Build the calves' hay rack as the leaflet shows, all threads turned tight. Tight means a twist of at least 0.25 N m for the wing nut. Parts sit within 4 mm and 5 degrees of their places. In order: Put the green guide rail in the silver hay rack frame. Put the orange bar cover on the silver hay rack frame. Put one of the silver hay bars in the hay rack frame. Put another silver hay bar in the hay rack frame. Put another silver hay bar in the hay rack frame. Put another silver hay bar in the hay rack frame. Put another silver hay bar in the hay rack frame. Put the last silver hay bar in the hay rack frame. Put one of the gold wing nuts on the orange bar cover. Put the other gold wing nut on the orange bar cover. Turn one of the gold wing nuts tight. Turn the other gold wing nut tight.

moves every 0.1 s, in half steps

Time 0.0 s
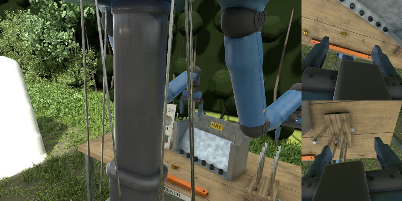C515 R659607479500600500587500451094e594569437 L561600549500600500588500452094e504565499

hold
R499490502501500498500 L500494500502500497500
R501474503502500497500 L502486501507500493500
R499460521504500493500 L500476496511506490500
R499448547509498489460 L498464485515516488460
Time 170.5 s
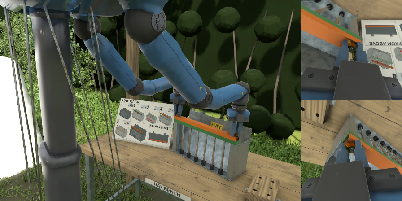C515 R610612509500600500400500507017e549550457 L548612582500600500415500552017e483559536

L500500500500520500500
L500500500500520500500
L500500500500520500500
L500500500500522500500
L500500500500520500500
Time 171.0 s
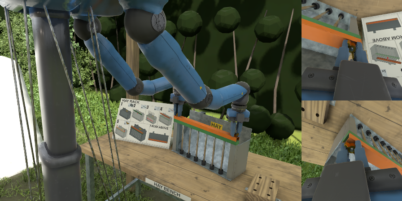C515 R610612509500600500400500507017e549550457 L548612582500600500424500565017e483559536

L500500500500514500500
hold
hold
R498502499499514502500
R498502499499524502500
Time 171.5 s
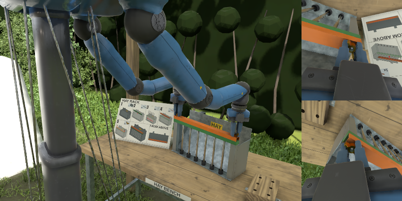C515 R610612509500600500401500512017e549550457 L548612582500600500426500568017e483559536

R498502499500530500500
R498502499500530500500
R498502499499522502500
hold
hold
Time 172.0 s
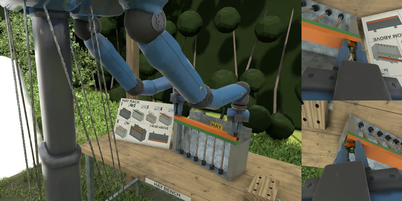C515 R610612509500600500403500526017e549550457 L548612582500600500427500568017e483559536

R500500500500500500500
hold
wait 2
R500500500500502500540 L500500500500502500540
R500500500500502500540 L500500500500502500540
R500500500500502500540 L500500500500502500540
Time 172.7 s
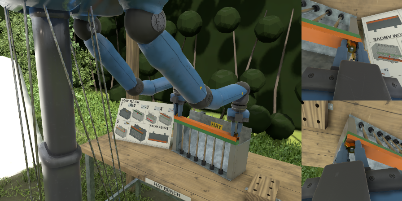C515 R610612509500600500403500525017e549550457 L548612582500600500427500568029e483559536

R500500500500502500540 L500500500500502500538
R500500500500502500540
R500500500500500500532
hold
hold
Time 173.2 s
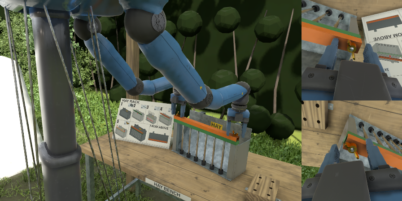C515 R610612509500600500403500525060e549550457 L548612582500600500427500569057e483559536

hold
R498486499500504500500 L498486499
R497468498500506500500 L498466499
R490440494 L490436494501500498500
R480416487 L478412486
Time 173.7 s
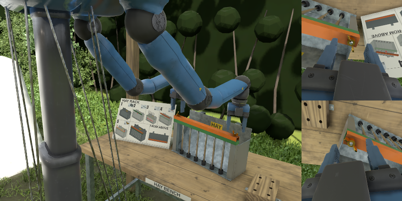C515 R609603508500600500404500528060e548552457 L546602581500600500427500569060e483559536

R466414476502500497500 L467414477507500488500
R455424470507500493500 L464430475517500477500
R460448473509500489500 L467452477517500477500
R476470485509500489500 L476468482511500483500
R490488494506500494500 L488484493505500492500
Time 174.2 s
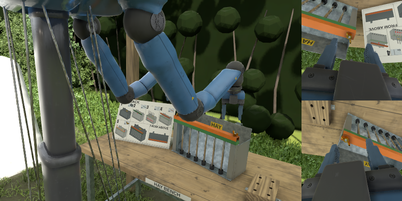C515 R600587502509599507404506528060e540561450 L538587575517598511428504569060e472568528

R500498500
L503502502
hold
hold
hold
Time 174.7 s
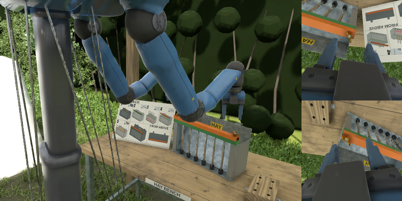C515 R600588502508599507404506528060e540561450 L539587576517598512428504569060e472568528

hold
hold
hold
hold
hold
